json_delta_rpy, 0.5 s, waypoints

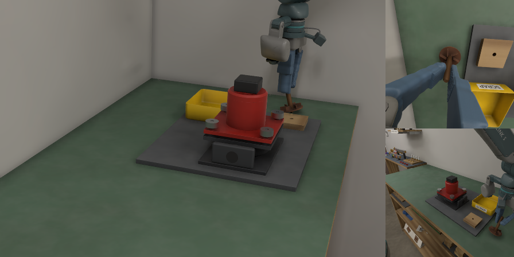R 649 -209 64, 0 0 -100, -7 100 0, 10. Camera 40 1086 488, 53 -77 -36, -82 -58 4

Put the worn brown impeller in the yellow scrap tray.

{"arm": {"position": {"x": 5.6, "y": 8.9, "z": 52.8}, "grip": 0.01}}
